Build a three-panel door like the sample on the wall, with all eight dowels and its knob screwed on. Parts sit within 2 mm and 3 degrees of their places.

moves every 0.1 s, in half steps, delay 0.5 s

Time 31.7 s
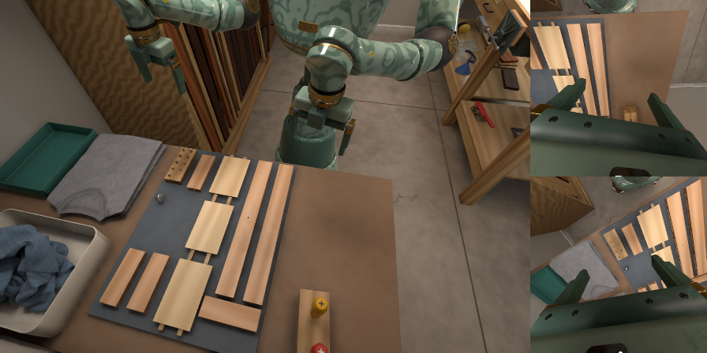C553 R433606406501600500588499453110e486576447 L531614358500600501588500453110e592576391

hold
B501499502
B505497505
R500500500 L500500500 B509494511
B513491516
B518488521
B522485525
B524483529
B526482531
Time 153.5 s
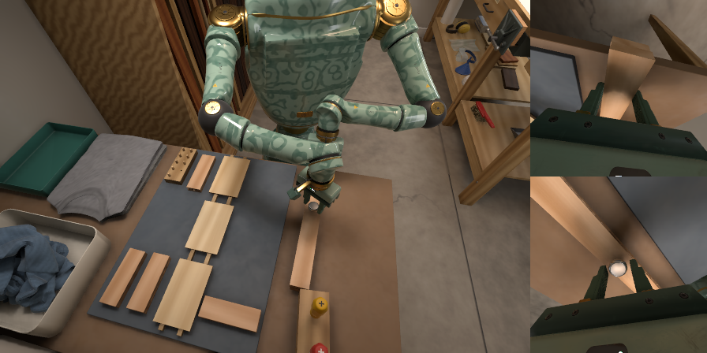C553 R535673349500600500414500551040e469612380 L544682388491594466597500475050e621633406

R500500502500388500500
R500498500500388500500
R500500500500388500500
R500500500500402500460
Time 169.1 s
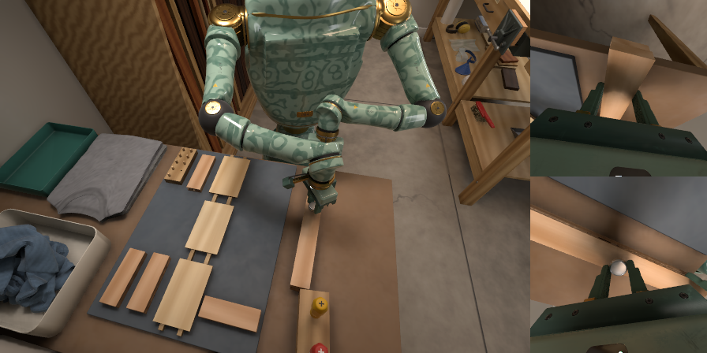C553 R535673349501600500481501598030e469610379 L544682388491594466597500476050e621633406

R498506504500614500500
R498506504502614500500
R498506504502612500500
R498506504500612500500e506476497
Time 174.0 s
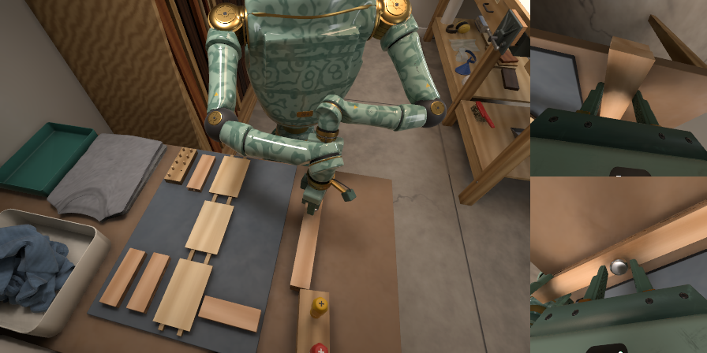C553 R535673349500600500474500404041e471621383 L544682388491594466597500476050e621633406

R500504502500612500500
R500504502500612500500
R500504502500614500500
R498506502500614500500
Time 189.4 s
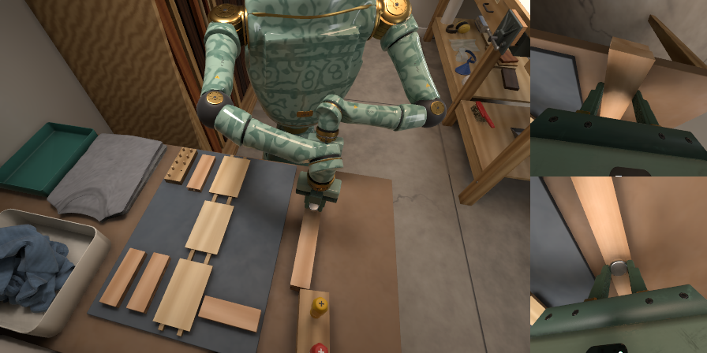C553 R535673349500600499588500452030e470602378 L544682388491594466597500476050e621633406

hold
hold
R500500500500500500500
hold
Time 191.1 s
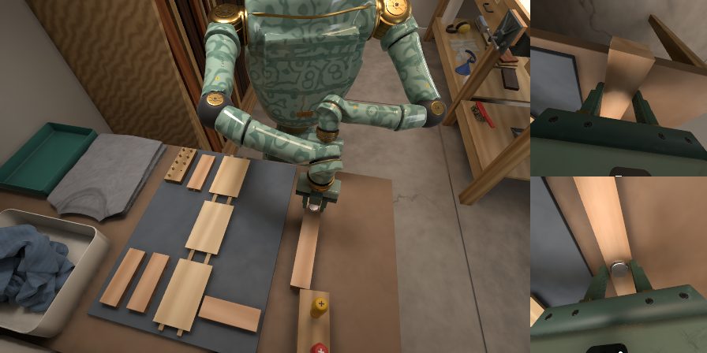C553 R535674349500600500600500493040e470606379 L544682388491594466597500476050e621633406

R500498500500388500500
R500498502500388500500
R500498502500388500500
R502500502500386500500
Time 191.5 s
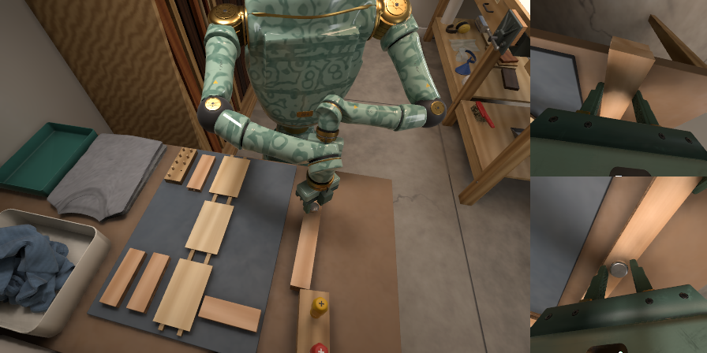C553 R535674349500600500573500568040e469610380 L544682388491594466597500476049e621633406

R500500500500388500500
R500498500500388500500
R500500502500386500500
R500500502500386500500
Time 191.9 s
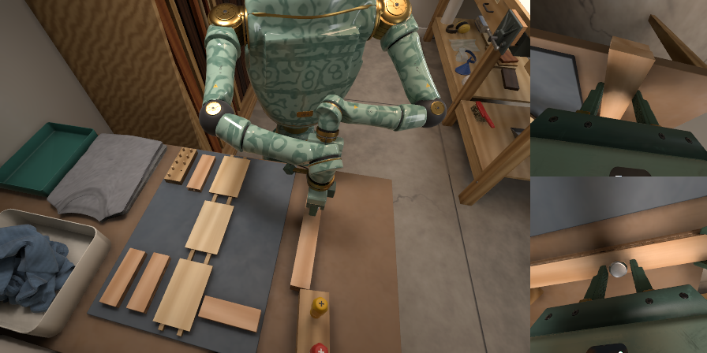C553 R535673349500600500499500600040e470613380 L544682388491594466597500476049e621633406

R500500500500388500500
R500498500500388500500
R500498500500388500500
R500500502500386500500
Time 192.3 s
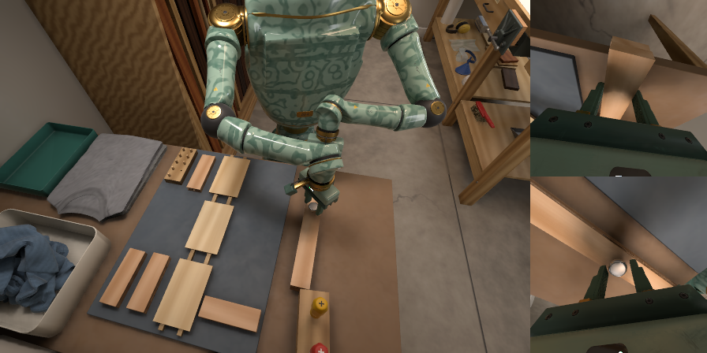C553 R535673349500600500426500568040e470616381 L544682388491594466597500476049e621633406

R500500502500386500500
R500498502500388500500
R500498500500388500500
R500500500500386500500
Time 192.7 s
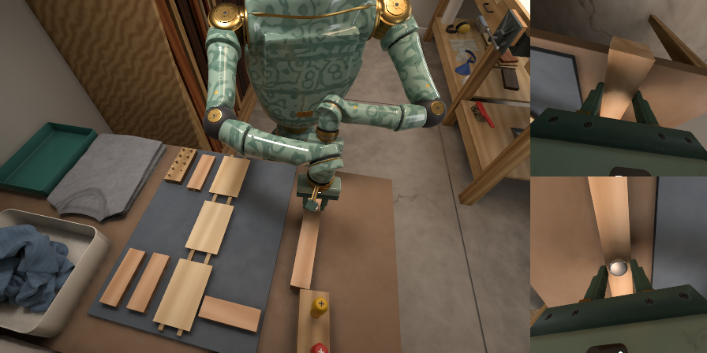C553 R535673349500600500400500492040e471619383 L544682388491594466597500476049e621633406

R502500502500402500460
R500500502500478500500
R502498502500562500500
R500500502500606500500
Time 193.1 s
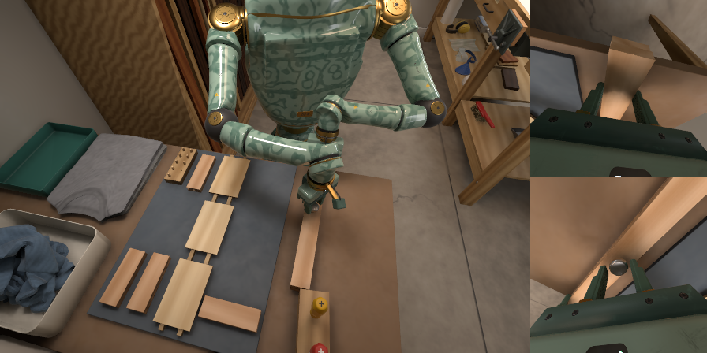C553 R535673349500600500438500422040e471622384 L544682388491594466597500476049e621633406

R500500502500614500500
R500500502498612500500
R500502500498612500500
R500502500500614500500
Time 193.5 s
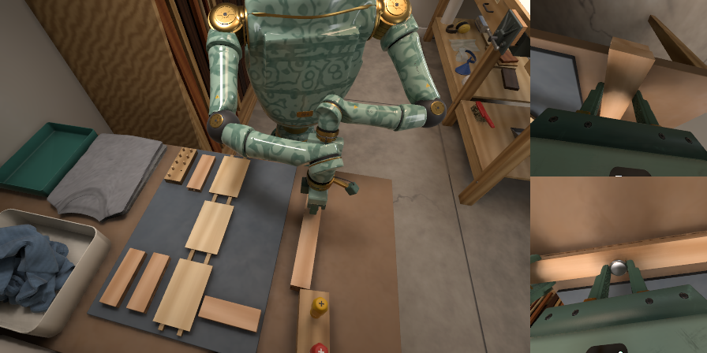C553 R535674349500600500473500404030e471622384 L544682388491594466597500476050e621633406

R500504500500614500500
R498504500500612500500
R498506500500612500500
R498506500500614500500
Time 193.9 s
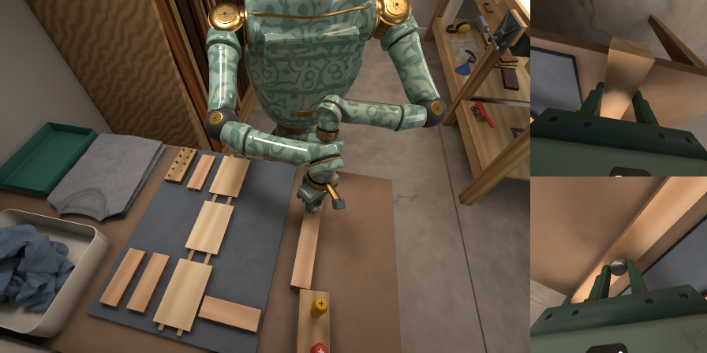C553 R535674349500600500411500454030e471620383 L544682388491594466597500476050e621633406

R498506502500614502500
R496508502500612502500
R496508502500612500500
R496508502500614500500
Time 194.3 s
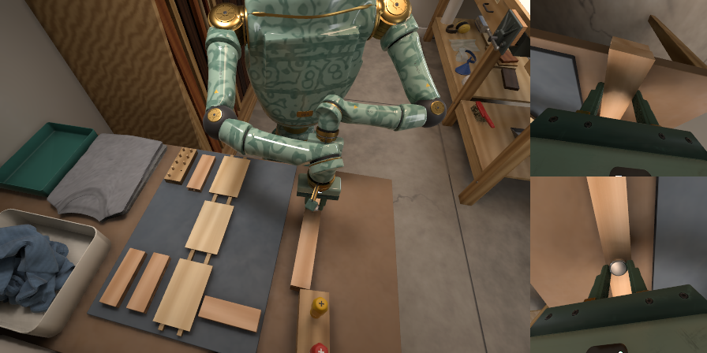C553 R535674349500600500406500534030e470617382 L544682388492594466597500476050e621633406

R496508502500614500500
R496508502502614502500
R496508504502612502500
R496508504500612500500
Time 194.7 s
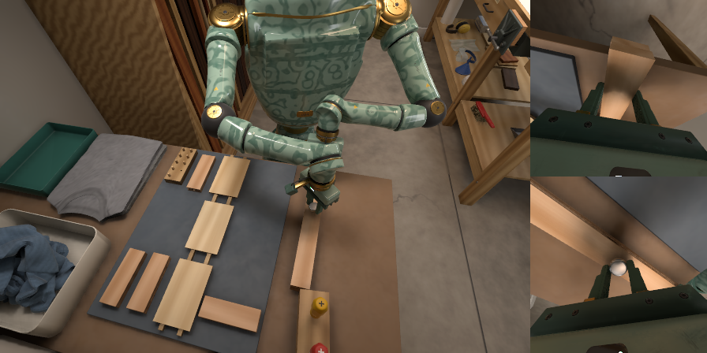C553 R536674349500600499461501592030e470614381 L544682388492594466597500476050e621633406

R496508504500612500500
R498506504502614500500
R498506504502614500500
R498506504500612500500
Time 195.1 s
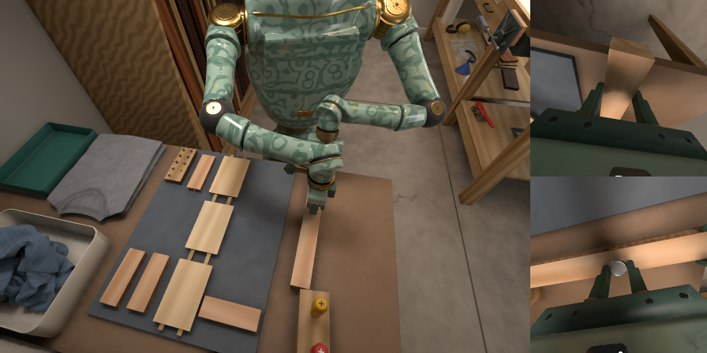C553 R535674349500600500541500591030e470610380 L544682388492594466597500475050e621633406

R498506504500612500500
R500506504500614500500
R500506504500612500500
R500506504500612500500
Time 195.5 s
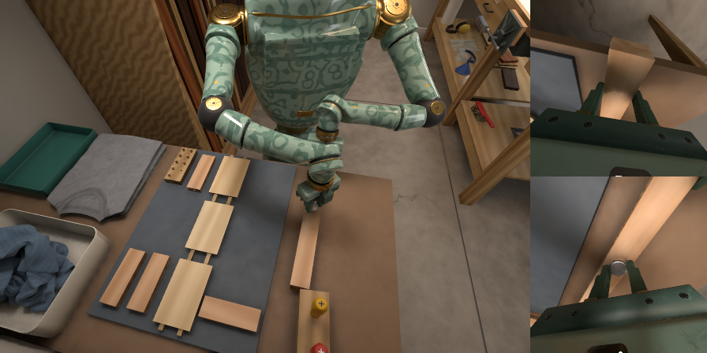C553 R535674349500600499595500532030e470607379 L544682388491594466597500475050e621633406

R500506504500606500500
R500506504500568500500
hold
hold
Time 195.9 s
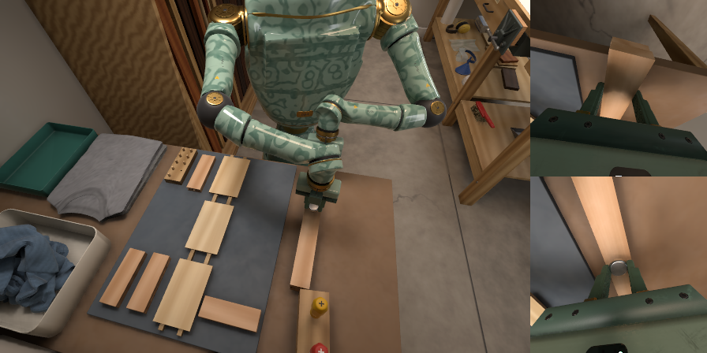C553 R535674349500600499588500452030e470603378 L544682388491594466597500475050e621633406

hold
R500500500500500500500
hold
hold
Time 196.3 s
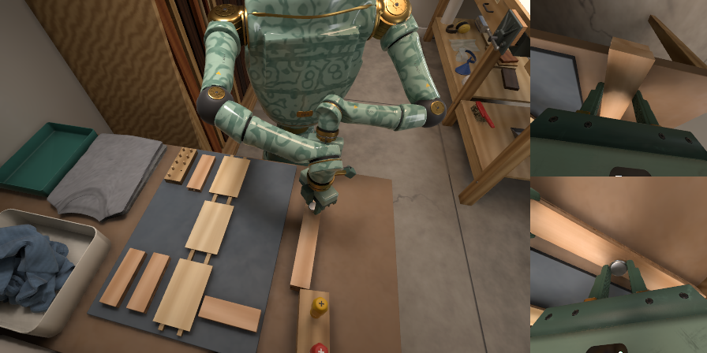C553 R535674349500600500545500411030e471600378 L544682388491594466597500476049e621633406

hold
R500502502500454500510
R500506504500408500500
R500506504500386500500
R500500500500386500500
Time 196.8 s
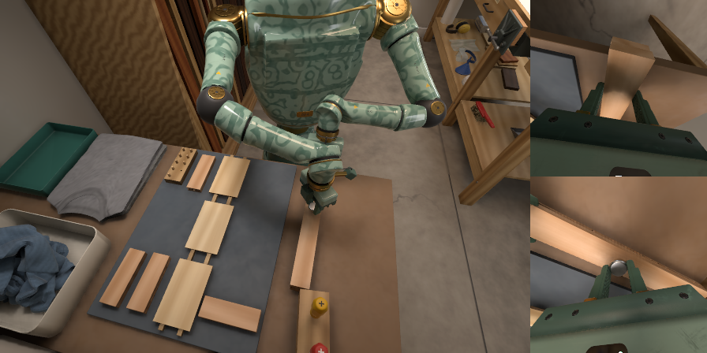C553 R535674349500600500544500410030e471600378 L544682388491594466597500475050e621633406

R500496500502388500500
R500496500502388500500
R500498500500388500500
R500498502500386500500
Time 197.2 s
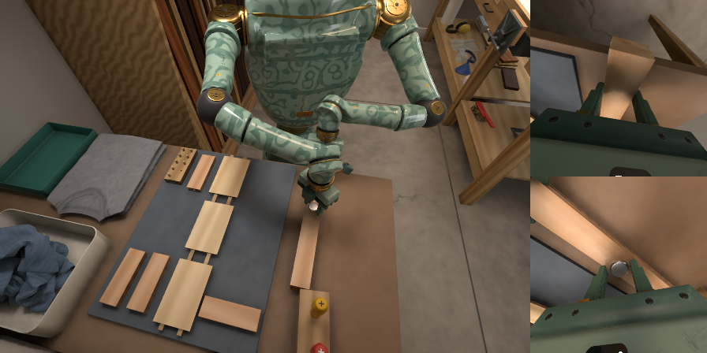C553 R535675349500600500577500436040e470604378 L544682388491594466597500475050e621633406

R500498502500386500500
R500498502500386500500
R500498500500388500500
R502496500500388500500
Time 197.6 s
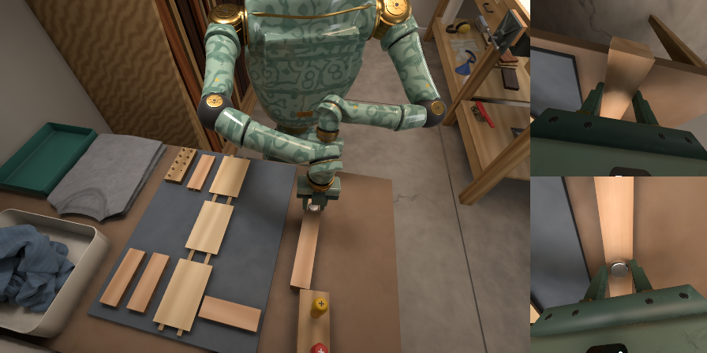C553 R535674349500600500599500513040e470607379 L544682388491594466597500475049e621633406

R502498502500388500500
R500498502500388500500
R500500502500388502500
R500500500500388502500
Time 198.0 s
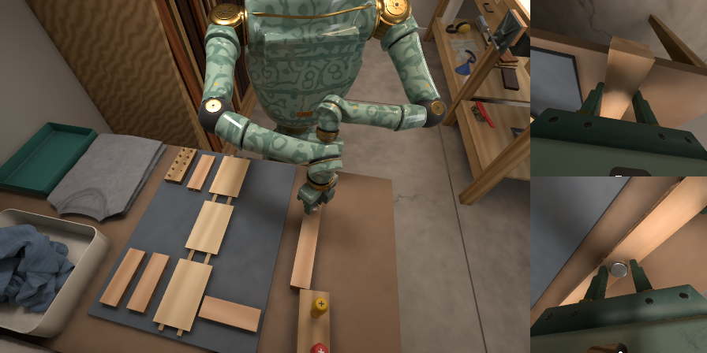C553 R535674349500600500557500582040e469611380 L544682388491594466597500475049e621633406

R500500500500386500500
R500500502500386500500
R500498500500388500500
R500498502500388500500
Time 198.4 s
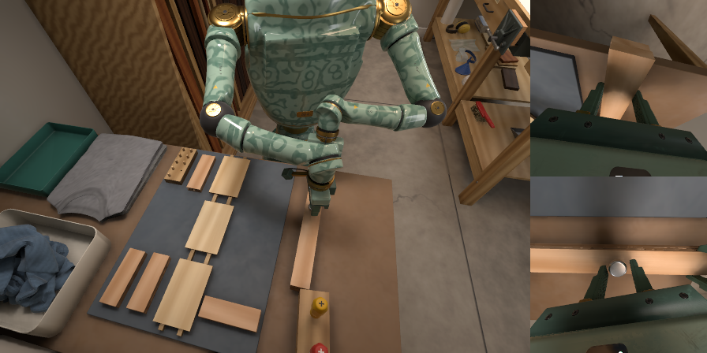C553 R535674349500600500479500598040e470614381 L544682388491594466597500475049e621633406

R500498502500388500500
R500500500500386500500
R500500500500386500500
R500498500500388500500
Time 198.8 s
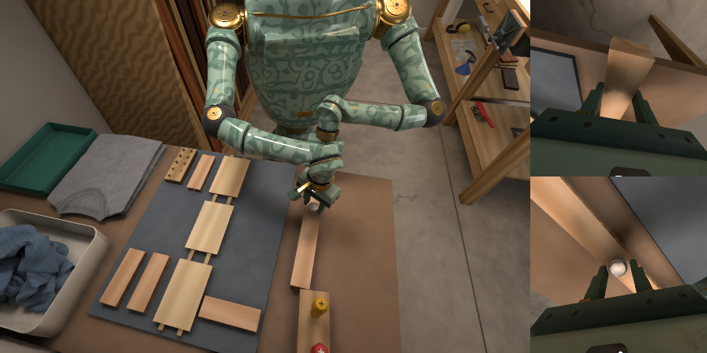C553 R535674349500600500414500551040e470617382 L544682388491594466597500476049e621633406

R500498502500388500500
R500500502500386500500
R500500502500386500500
R502500500500402500460
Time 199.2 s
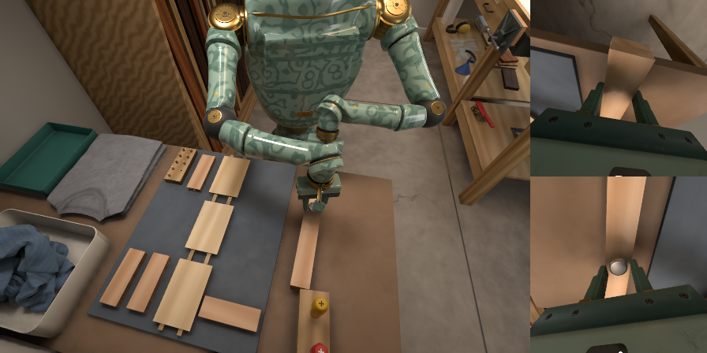C553 R535674349500600500404500472040e471620383 L544682388491594466597500476049e621633406

R500500500500478502500
R500498502500562500500
R500500502500606500500
R500500502500612500500
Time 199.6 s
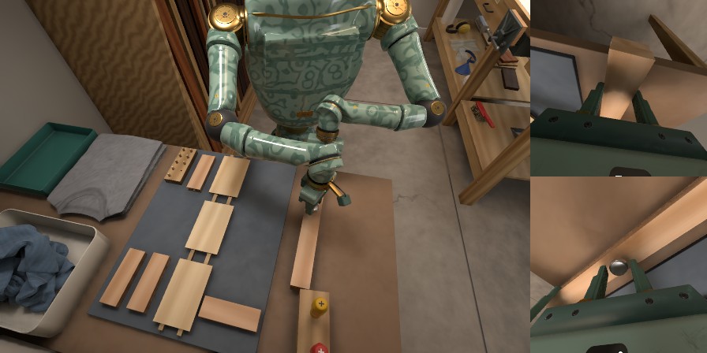C553 R535674349500600500456500410040e471623384 L544682388491594466597500475049e621633406

R500502502498612500500
R500502502498612500500
R500502502500614500500
R500504502500614500500
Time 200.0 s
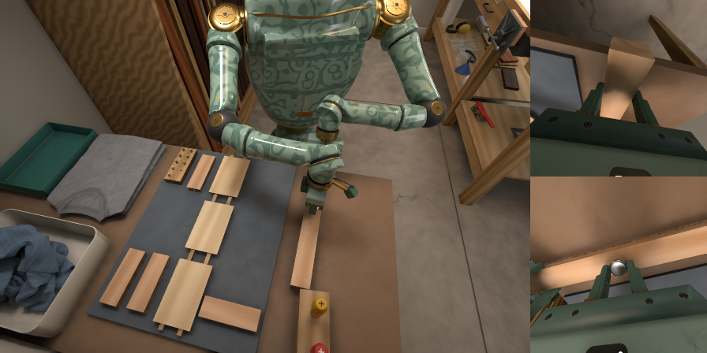C553 R535674349500600500454500411030e471622384 L544682388491594466597500476050e621633406

R498504502500614500500
R498506502500612500500
R498506500500612500500
R498508502500612500500
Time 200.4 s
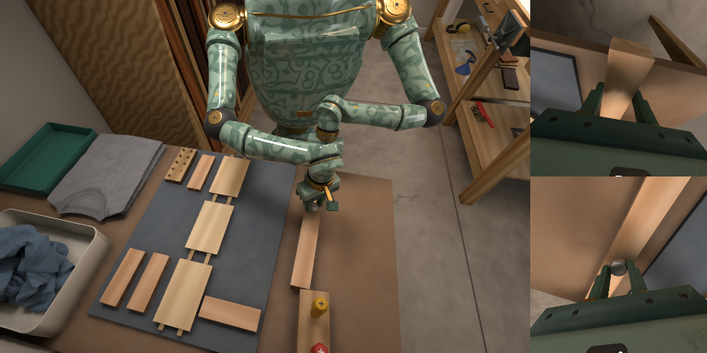C553 R535674349500600499404500473030e470619383 L544682388491594466597500476049e621633406

R498508502500614500500
R498508502500614500500
R498508502502614500500
R498508502502612500500
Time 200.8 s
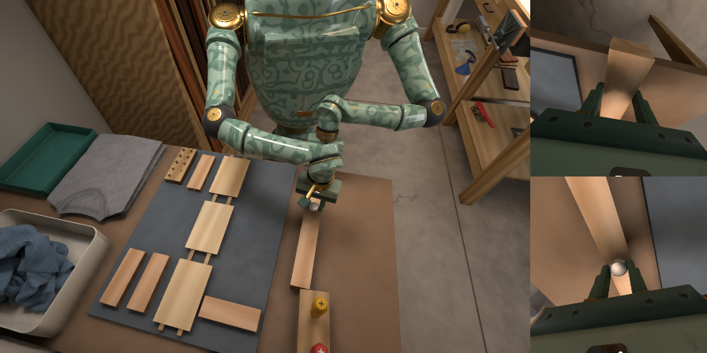C553 R535674349500600499415501552030e470616381 L544682388491594466597500476050e621633406

R498508502500612500500
R498508502500614500500
R498508504500614500500
R498508504502612500500
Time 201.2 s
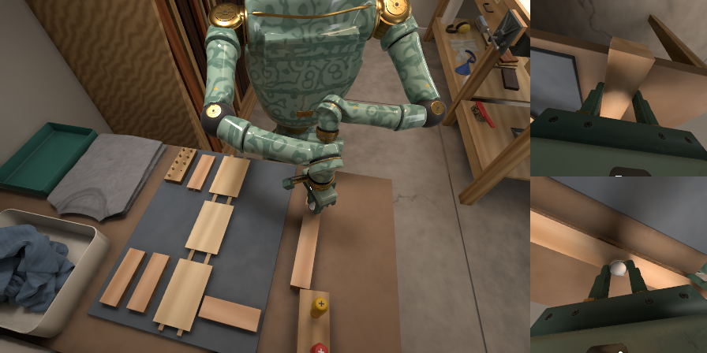C553 R535674349500600499481501598030e470613380 L544682388491594466597500475049e621633406

R498508504502612500500
R498508504500614500500
R498508504500614500500
R498508504500608500500
